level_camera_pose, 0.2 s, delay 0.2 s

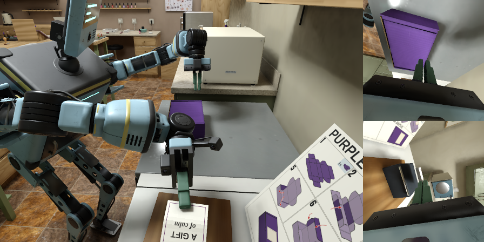R 6 334 296, 6 17 -98, -2 -98 -18, 0. L 68 335 918, 2 93 -38, 100 -3 -1, 5. Base. Camera 491, 0 48 88, 100 0 0
R501584324506517402498402482000 L517584480502593462600497499005 B500500500

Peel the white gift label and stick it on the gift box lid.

R501578331506517402498402482000 L517584480502593462600497499008
